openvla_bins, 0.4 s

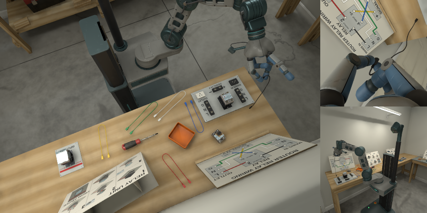R 411 -119 863, 31 87 38, 88 -42 23, 2, tips 0 -9 158, -24 0 99, 0 12 158, -126 0 136. Base. Camera 1996, -7 -38 -92

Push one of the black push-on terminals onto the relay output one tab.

111 135 127 128 128 128 0 128 128 128 128 128 128 128 128 128 128 128 128 146 128 128
